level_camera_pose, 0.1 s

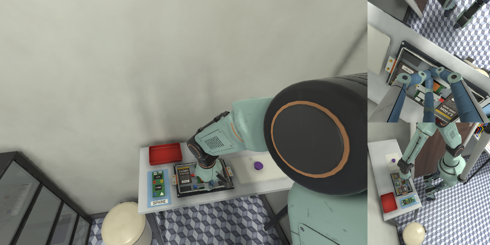R 110 628 326, 21 98 3, -96 21 -16, 3, tips 0 -4 144, 10 6 148, -11 8 147. Base. Camera 1458, 0 68 73, 100 0 0
R527657332521598503404521484003t500500500i500500500m500500500 B500500500

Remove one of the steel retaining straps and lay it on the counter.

R527656332521598503404521484000t500509495i481489488m516490490
